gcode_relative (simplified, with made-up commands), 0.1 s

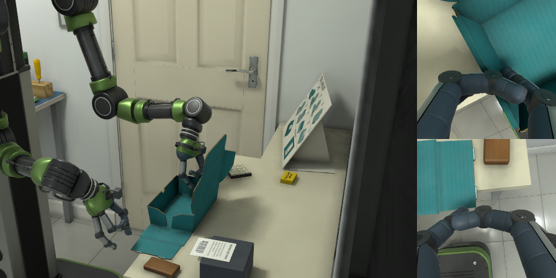R 480 -268 835, 53 -2 -85, -2 -100 1, 18, tips 0 -30 145, 12 -23 111, -12 31 146. L 565 98 830, 31 -11 -94, -57 -82 -9, 0, tips 0 26 149, 12 21 97, -12 0 139. Base. Camera 1027 -1195 1563, -29 88 -39, 95 32 1

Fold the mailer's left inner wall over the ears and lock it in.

T1 G91 G1 X15.5 Y12.1 Z-4.2 A-1.3 B1.1 C-0.7 S17.6
T1 M100 (index) 0.0 -0.2 -2.1
